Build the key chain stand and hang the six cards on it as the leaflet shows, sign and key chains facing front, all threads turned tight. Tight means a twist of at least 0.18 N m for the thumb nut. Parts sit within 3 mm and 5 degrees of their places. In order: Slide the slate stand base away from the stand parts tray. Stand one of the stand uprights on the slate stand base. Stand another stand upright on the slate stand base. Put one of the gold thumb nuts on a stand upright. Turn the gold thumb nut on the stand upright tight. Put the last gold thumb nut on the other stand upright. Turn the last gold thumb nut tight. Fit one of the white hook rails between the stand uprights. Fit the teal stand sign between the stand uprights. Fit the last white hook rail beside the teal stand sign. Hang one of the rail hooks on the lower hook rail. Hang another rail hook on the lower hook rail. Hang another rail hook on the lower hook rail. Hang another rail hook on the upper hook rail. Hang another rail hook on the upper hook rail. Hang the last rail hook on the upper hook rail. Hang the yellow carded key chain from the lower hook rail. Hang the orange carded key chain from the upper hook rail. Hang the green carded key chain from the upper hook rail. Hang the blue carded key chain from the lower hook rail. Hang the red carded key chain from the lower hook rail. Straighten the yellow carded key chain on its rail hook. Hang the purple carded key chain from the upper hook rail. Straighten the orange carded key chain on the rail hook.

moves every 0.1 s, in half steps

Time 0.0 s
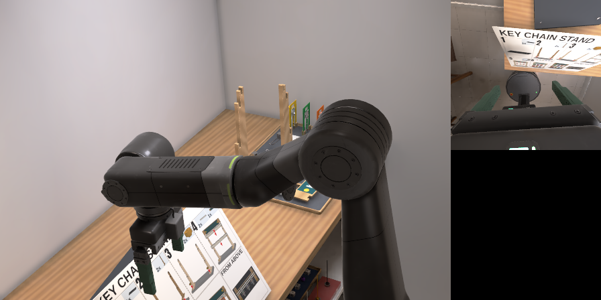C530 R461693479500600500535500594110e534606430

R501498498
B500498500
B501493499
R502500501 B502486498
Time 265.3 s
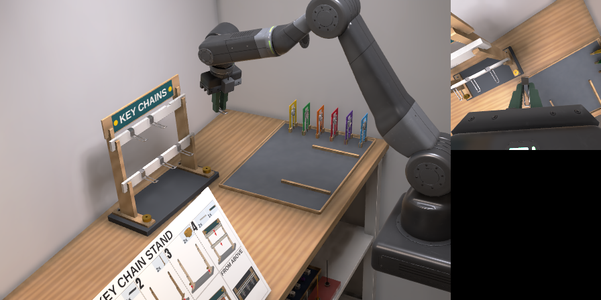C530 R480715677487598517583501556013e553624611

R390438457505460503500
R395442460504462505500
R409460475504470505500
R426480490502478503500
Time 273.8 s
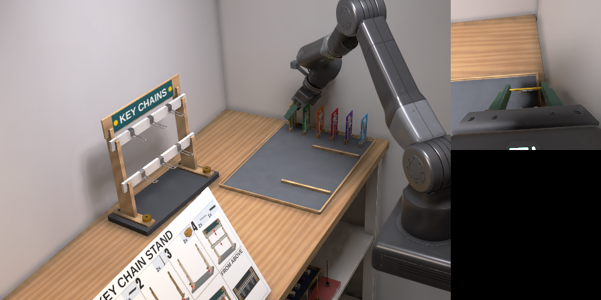C530 R536757743452583528551500586064e578644658

hold
R502498499501500502460
R500498497501500502490
R500498497500500500490
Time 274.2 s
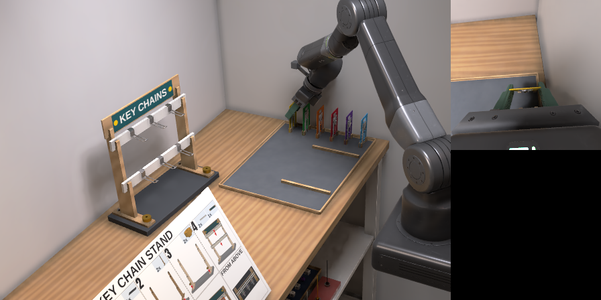C530 R536757743451583528551500586051e578644658

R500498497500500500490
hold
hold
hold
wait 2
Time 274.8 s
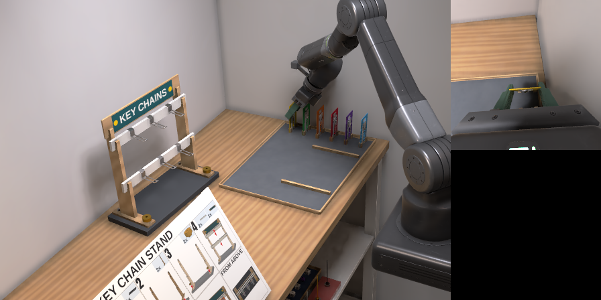C530 R536757743451583528551500586051e578644658

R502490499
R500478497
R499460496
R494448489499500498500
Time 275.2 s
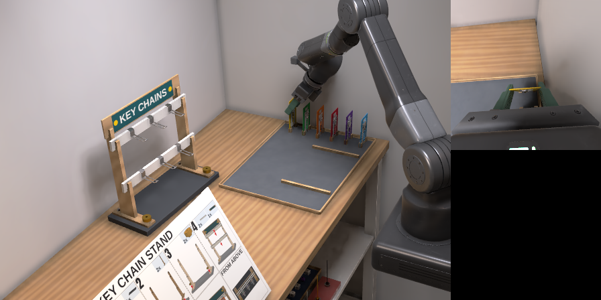C530 R536751742451583528551500586052e579642657

R478454466498500494500
R457470439495500491500
R438488414494502489500
R427498400492502486500
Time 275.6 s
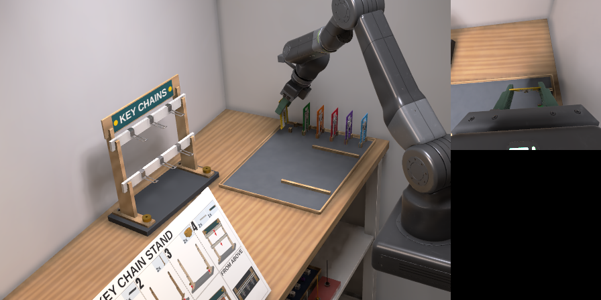C530 R526746729457587526551500586051e574635648

R422502394490502485500
R422504391490502485500
R423504392492502486500
R423504392490502487500
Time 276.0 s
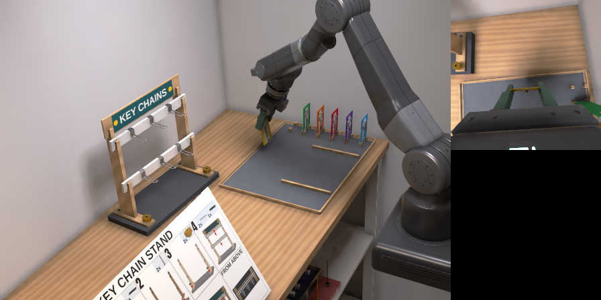C530 R512747709467592521553500585051e563631635

R422502394491502489500
R422502394494502492500
R420502395499502498500
R418502396504502505500
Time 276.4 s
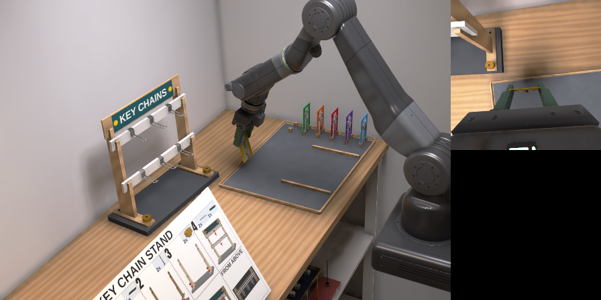C530 R494748687473594518554500584051e554630623

R417500397507502509500
R417500397508502514500
R417500397508502517500
R417500397508500517500
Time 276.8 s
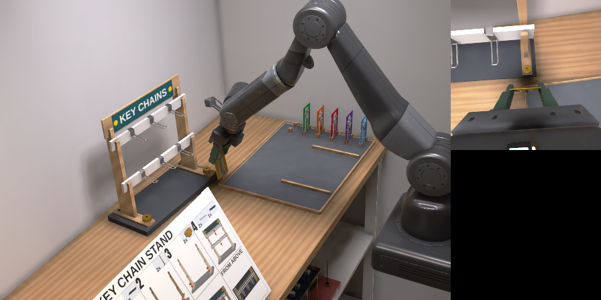C530 R476749666465591524556499583051e546629610

R417500397508500514500
R418500399508502514500
R420500415508502514500
R427500436506502513500
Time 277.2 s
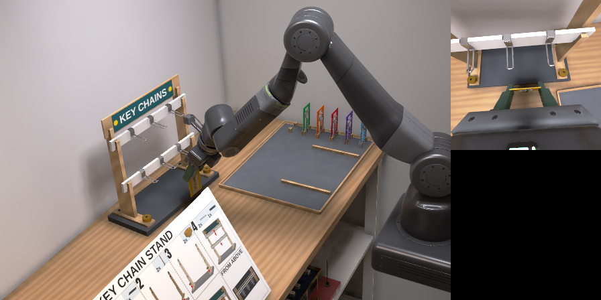C530 R456749643456585531556499583051e539632599

R443500473
R461498502
R483498514
hold
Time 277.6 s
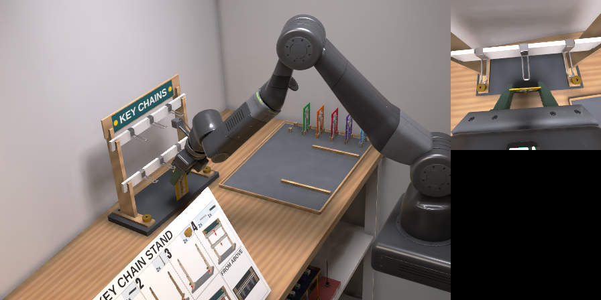C530 R449749642455584531557500582051e535635597

R502496503501500502500
hold
hold
R498498504
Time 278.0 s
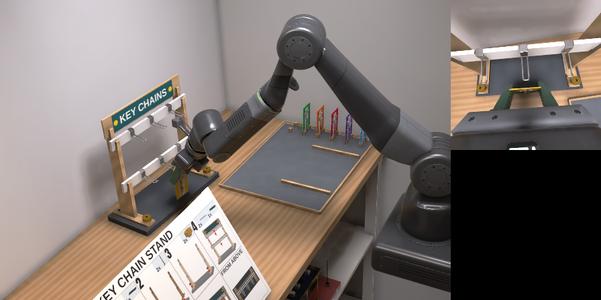C530 R449749643454583531557500582051e535635598

R493498508
R489498511
R487498515500498497500
R482496516
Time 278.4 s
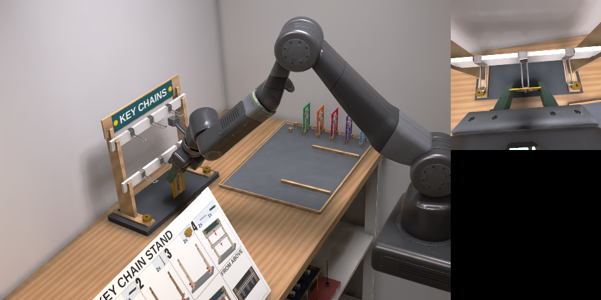C530 R446749645455584531556499583051e534637598

R481498515500500500500
R480500513
R483502514
R487502510
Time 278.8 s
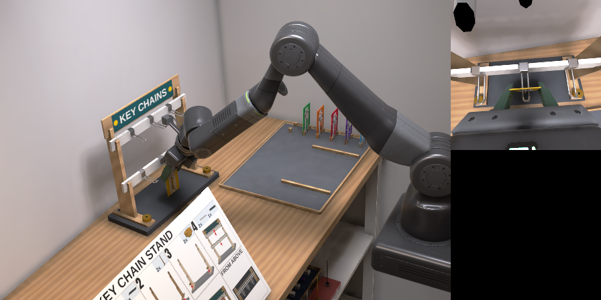C530 R442749648455584531556500583051e531640600

R492502506
hold
hold
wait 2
R503498500
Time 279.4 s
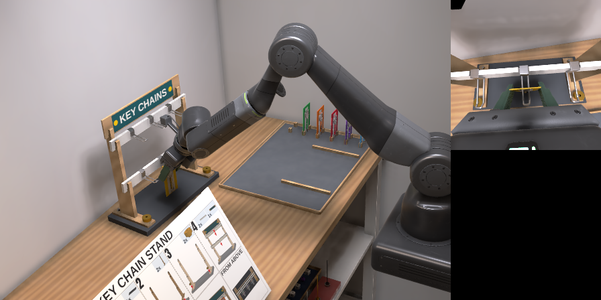C530 R441750649455583531556500583051e530641600

R504498502
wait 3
R503498500500500500512
hold
hold
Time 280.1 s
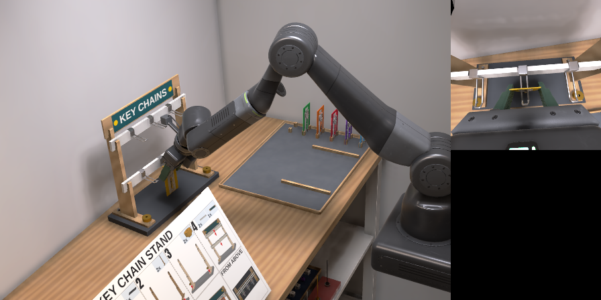C530 R441750649455584531556500583051e531641600

hold
hold
hold
hold
hold
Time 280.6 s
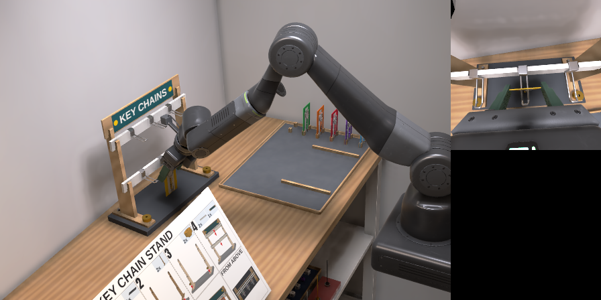C530 R441750649455584531556500583063e531641600

R511500494
R523500487
R542498479
R560496483499500498500
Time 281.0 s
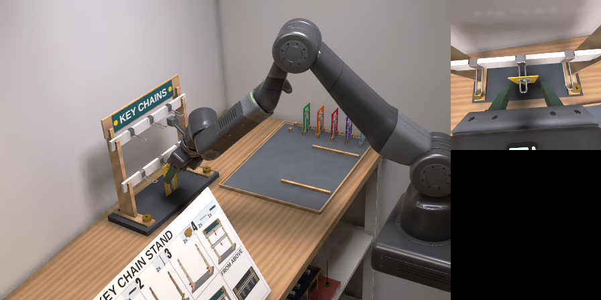C530 R447750646455584531556500583063e533638599

R579496507498500497500
R595494537496500495500
R607494558494498492500
R610494566494498489500
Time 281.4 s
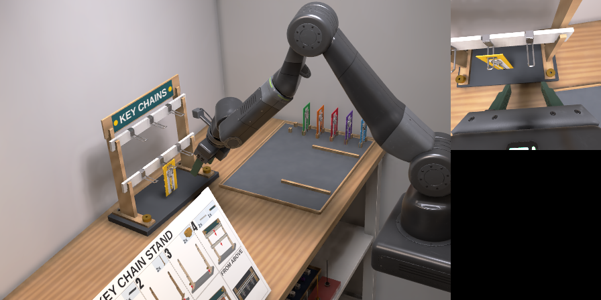C530 R464749653457586529556500583063e542630603

R610494569494500489500
R611492570494500489500
R612492572494498489500
R611492570494498489500
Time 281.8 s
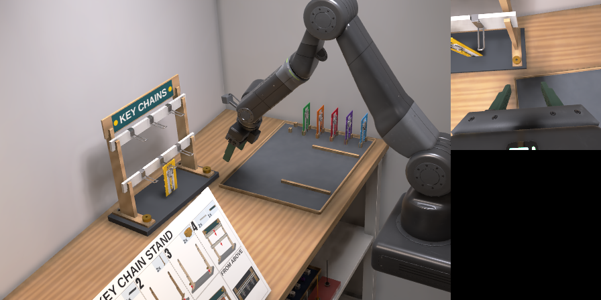C530 R491747669464590524555500584063e553625611

R611492570494500489500
R611492570494500489500
R611492570494498489500
R610490572
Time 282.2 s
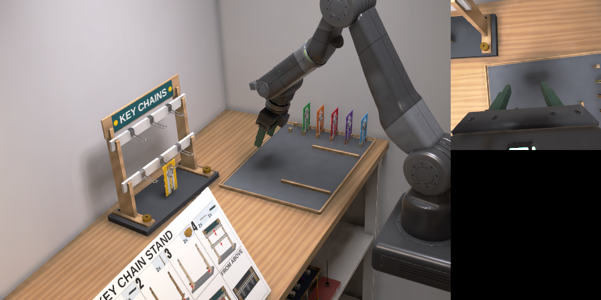C530 R514746684470593520554500584063e564622620

R610488572
R608490570500500500500
R605490572501498502500
R604492574504498505500
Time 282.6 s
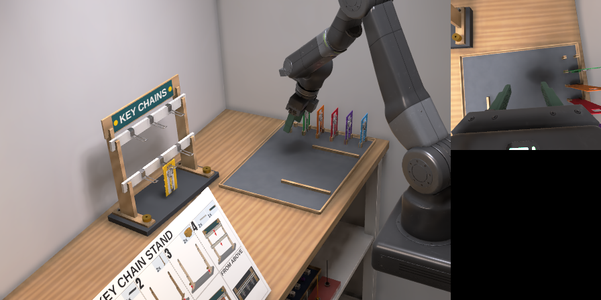C530 R536744700468593520553500585063e575621628

R601496576507498509500
R595500583508498514500
R589506588511498517500
R580512589512498519500
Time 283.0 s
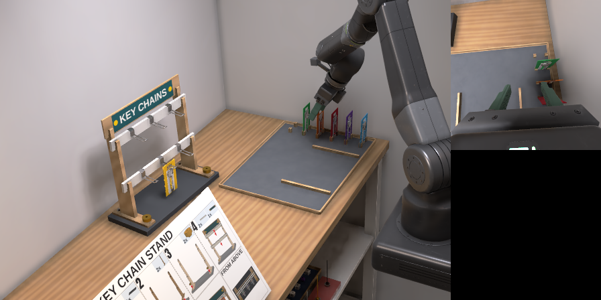C530 R556745718458587525551500586063e587623639

R559520575512498516500
R536524556509498511500
R515514529505500506500
hold
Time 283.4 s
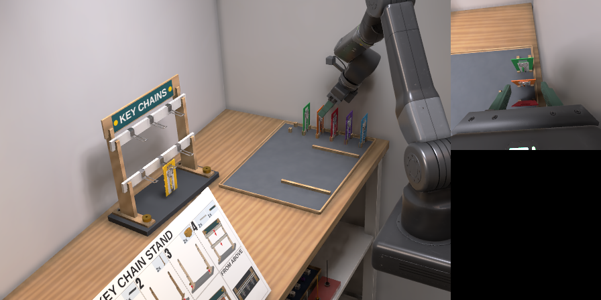C530 R563749728451583529551500586063e594629649

R500498497
hold
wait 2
R499498496
hold
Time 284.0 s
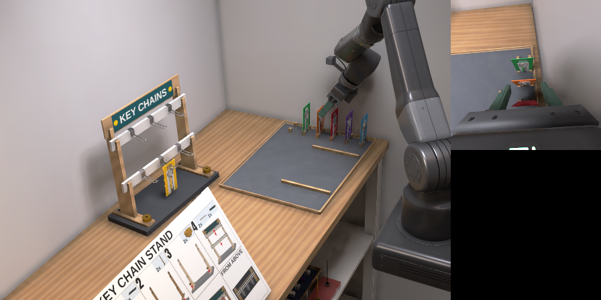C530 R563749728451583529551500586063e594629649

hold
hold
R494506499
R488516501
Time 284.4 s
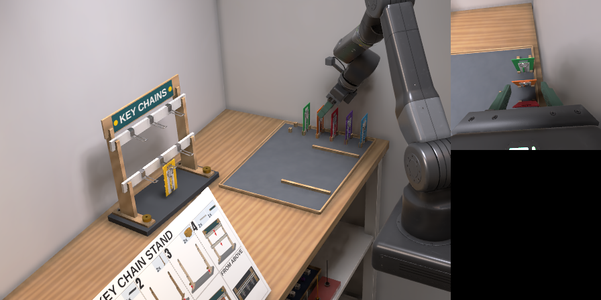C530 R562749728451583529551500586063e593630649

R482526504
R481530505
R484526505
R490516503
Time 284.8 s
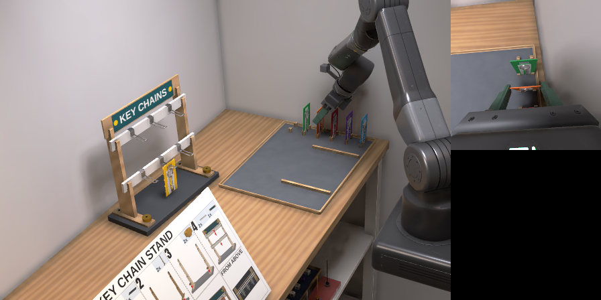C530 R558756730452583529551500586063e591634653

R496506501500500500500
hold
hold
R500498497500500500460
R500498497500500500460
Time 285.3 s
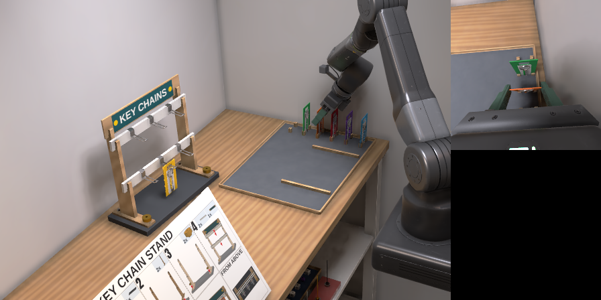C530 R558757730452583528551500586063e590635654

R500498497500500500460
R502496499500500500460
R502496499500500500490
R502498499502500499490
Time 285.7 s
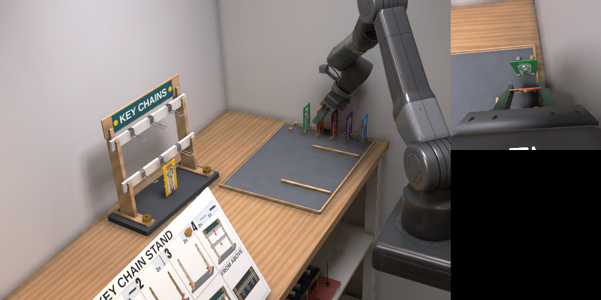C530 R558757730452583528551500586051e590635654

R502498496502500499490
hold
hold
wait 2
R500490497
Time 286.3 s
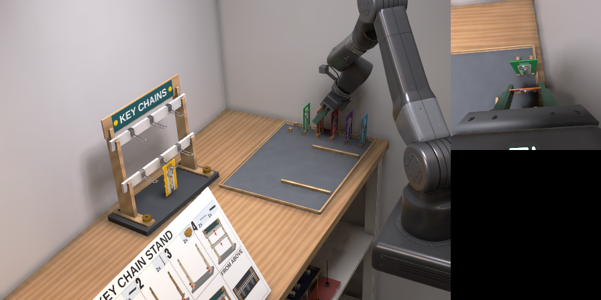C530 R558757730452583529551499586051e590634654

R500480497
R500464497
R497452492
R477446480
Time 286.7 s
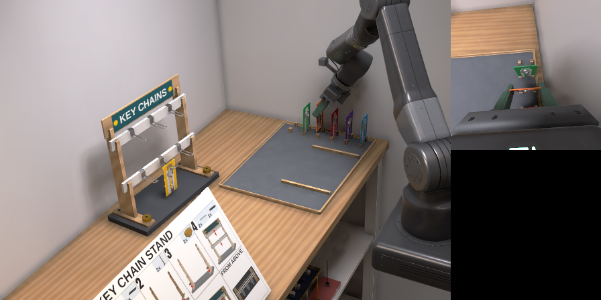C530 R557749729452583529551500586051e590631650

R453450463
R428458444500502500500
R413464431
R405468424
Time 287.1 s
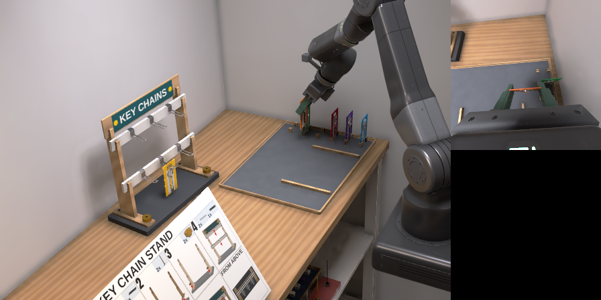C530 R541740717453583529552499586051e585624639

R402470424500502500500
R402470424
R404470423
R405468424500502500500
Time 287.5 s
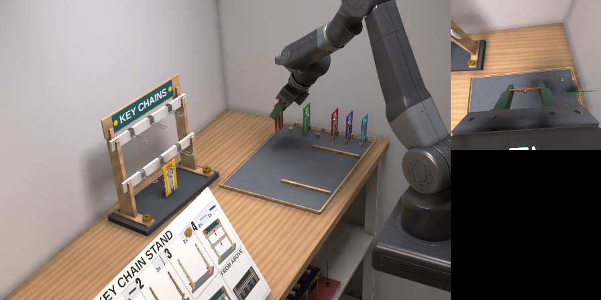C530 R521734702453583530553499585051e576619626

R405468425
R402468424
R405470425498502501500
R405470425
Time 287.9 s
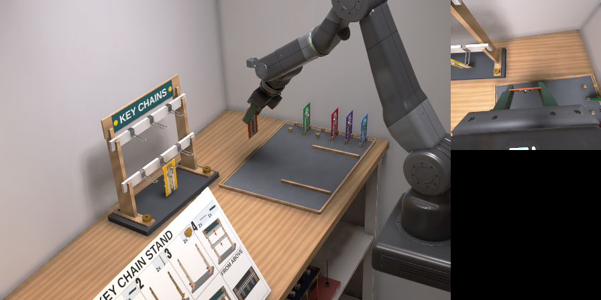C530 R500728686454584530554499584051e570617615

R405468425500502500500
R405468425500502500500
R405468425
R404470426500502503500
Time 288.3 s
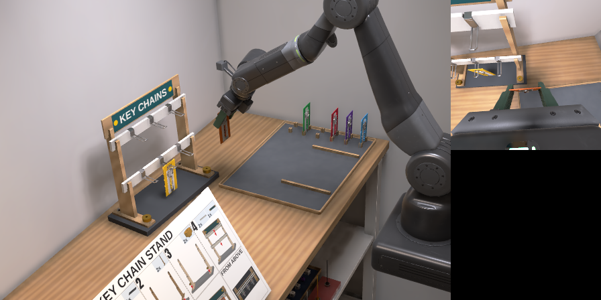C530 R479722670455584531555499583051e563617606

R406470429
R411474442500502500500
R421480461
R440488486
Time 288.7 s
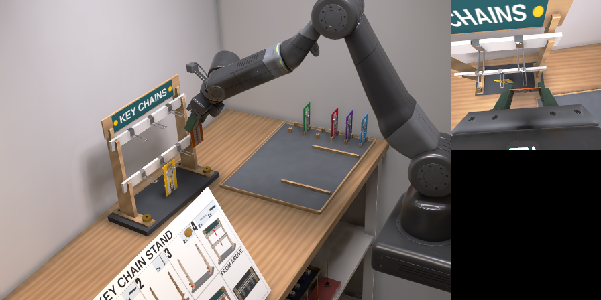C530 R461717660456584532557499582051e555620600

R464494506
R485496510
R497498505
hold
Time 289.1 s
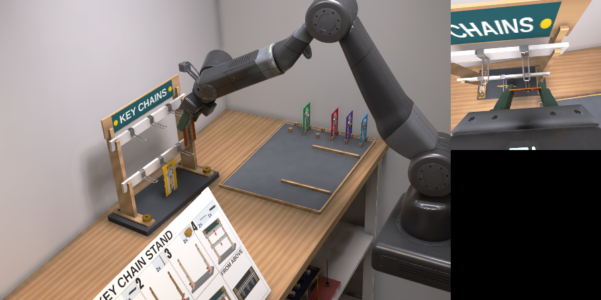C530 R457717661455584531556499583051e552622601

hold
R503500500500502500500
hold
R501498502
R498498504498500501500
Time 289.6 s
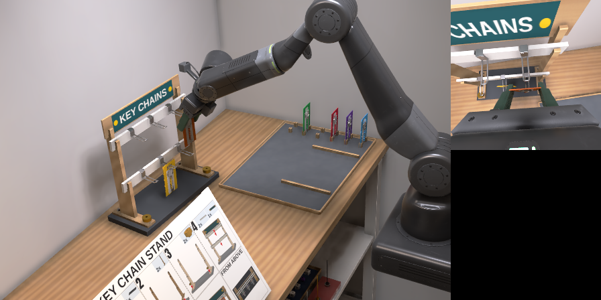C530 R457717662456584532557499582051e552622601

R493500508
R488504514
R484502515
R482500516498502501500
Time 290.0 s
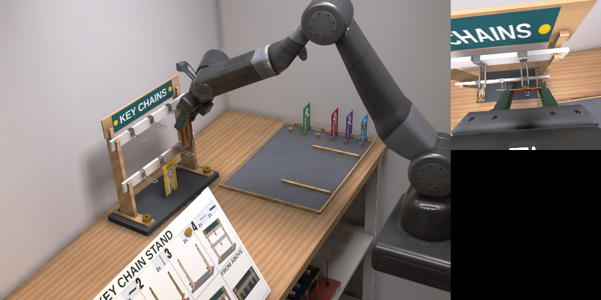C530 R454718664455584531557500582051e550624603

R481498515
R481502515500500500500
R483502511
R489502509
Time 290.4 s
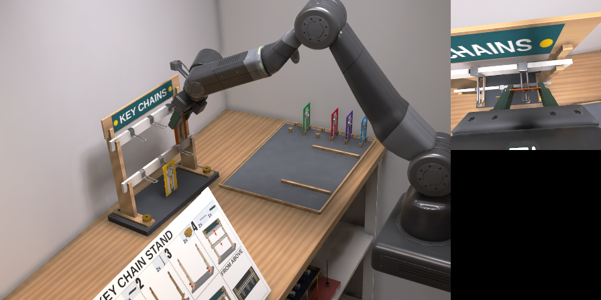C530 R450718667456584531558500582051e546627605

R495502504
hold
hold
hold
hold
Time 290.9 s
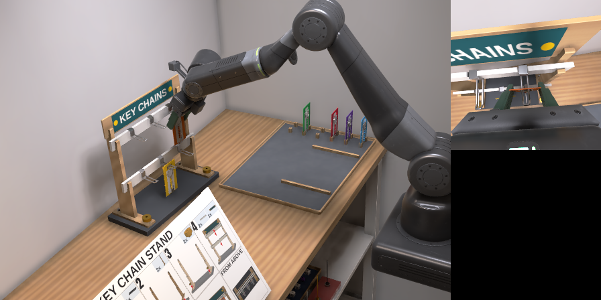C530 R449719668455584531558500582051e545628605

R503498500
hold
hold
R503498500
hold
hold
R503498500500500500512
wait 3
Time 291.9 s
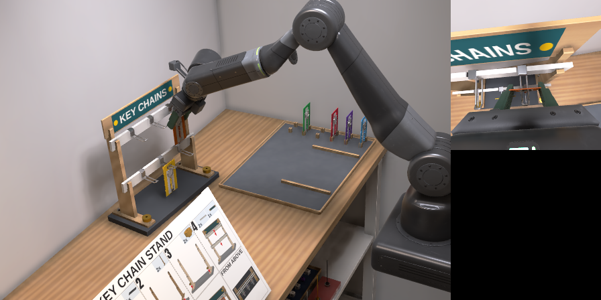C530 R449718668456584531558500582051e546628605

hold
hold
hold
hold
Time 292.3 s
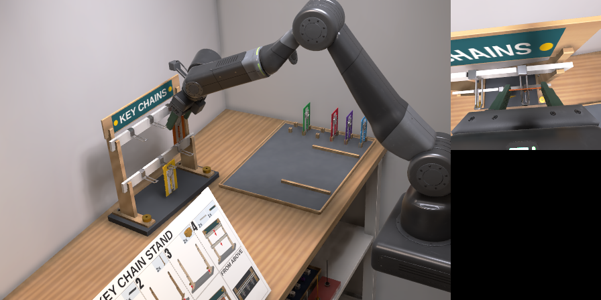C530 R449718668456584531558500582063e546628605

R509500493
R520500487
R538500480
R555502482499500498500
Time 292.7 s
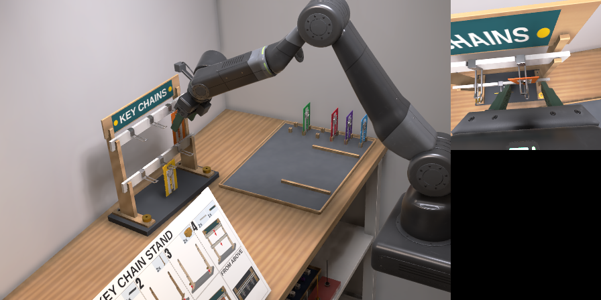C530 R453719666455584531558500582063e548626604

R574512503496500495500
R583524531494500492500
R592534555493500488500
R597536566492498486500
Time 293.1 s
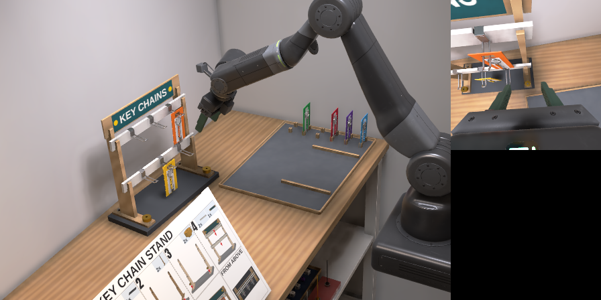C530 R472725673461588527557500582063e555622607

R600534569492498486500
R602532568489500483500
R605528565486500478500
R606524564483498475500
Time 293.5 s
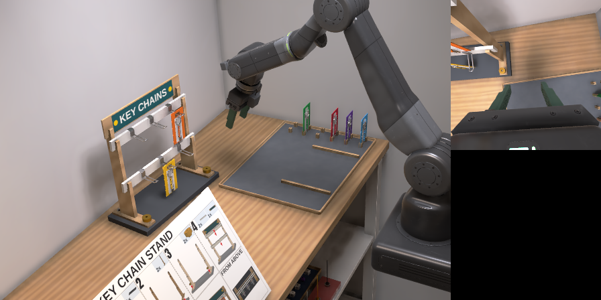C530 R494731687473594518556500583063e559623617

R611520563483498472500
R611516560482498471500
R609514562484498477500
R606516564492498486500
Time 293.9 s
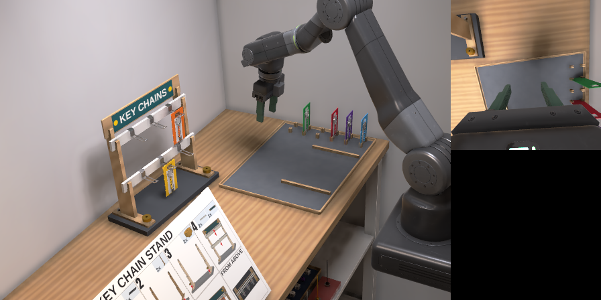C530 R517735701489599506555501584063e563626628

R600520569501498502500
R595526573510496513500
R588530576517498525500
R583530577522498534500
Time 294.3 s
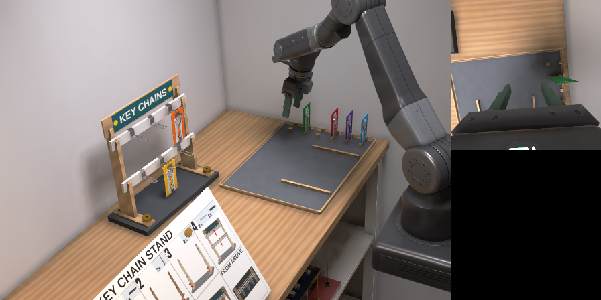C530 R537741717476596513553501585063e573628638

R585530579524498537500
R582530575526498536500
R561530564521498530500
R536528546513498520500
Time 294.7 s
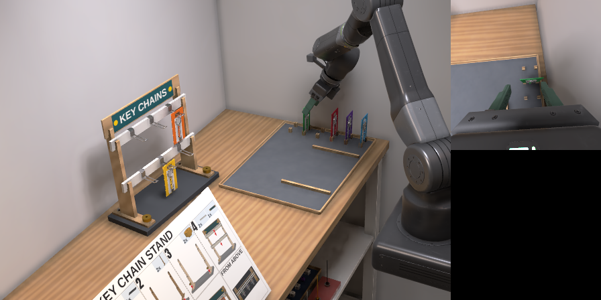C530 R551747730456586526552501586063e586631649

R516516523509500511500
hold
hold
hold
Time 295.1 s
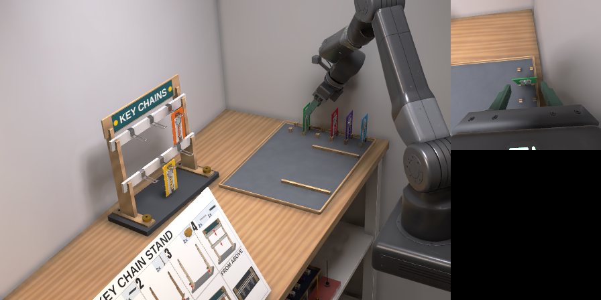C530 R552750734452583529552500586063e588633652

hold
hold
hold
R499498496
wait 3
